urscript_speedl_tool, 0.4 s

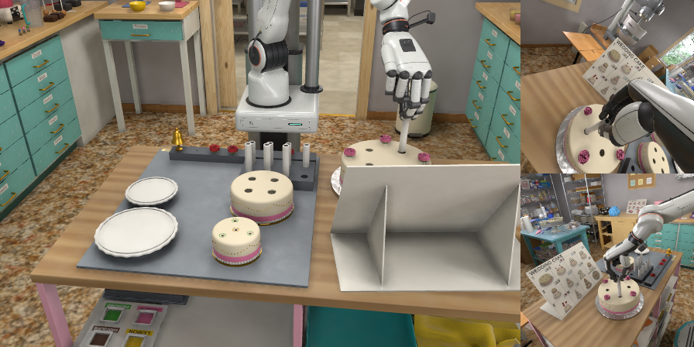R 365 489 1162, -3 100 0, 19 1 -98, 7, tips 22 51 176, 34 81 177, 9 78 178, -14 61 79, -31 59 72. Base. Camera 694, -1 50 87, 100 2 0

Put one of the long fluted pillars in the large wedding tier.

speedl(in_tool([0.001, 0.002, 0.022, 0.00, -0.02, 0.00]), a=5)
rq_move(255)
set_thumb([0.000, 0.000, 0.000])
set_index([0.000, 0.000, 0.000])
set_middle([0.000, 0.000, 0.000])
set_ring([0.000, 0.000, 0.000])
set_little([0.000, 0.000, 0.000])
set_base([0.000, 0.000, 0.000])
